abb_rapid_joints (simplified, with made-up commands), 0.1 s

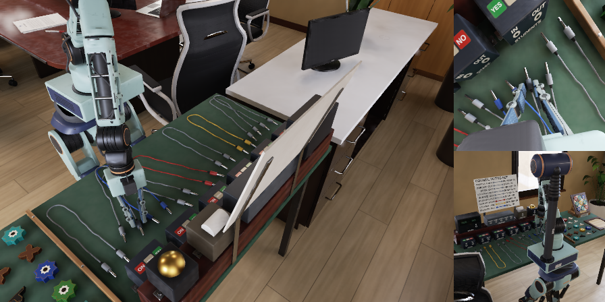R joints 17 42 -12 113 29 17 -30, 472 -221 30, 16 -7 -98, -39 -92 0, 21. Torso joints 384. Base. Camera 1016 -535 833, -43 60 -67, 79 61 3
MoveAbsJ [17.2,42.0,-11.9,113.1,29.4,17.4,-29.7], v10, fine, tool0;
g_MoveTo 21.5;
Set_torso [384.0];
Set_base [0.0,0.0,0.0];

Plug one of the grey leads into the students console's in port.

MoveAbsJ [17.9,42.7,-11.1,113.0,29.7,16.5,-30.1], v60, fine, tool0;
Set_base [-0.1,0.0,0.0];
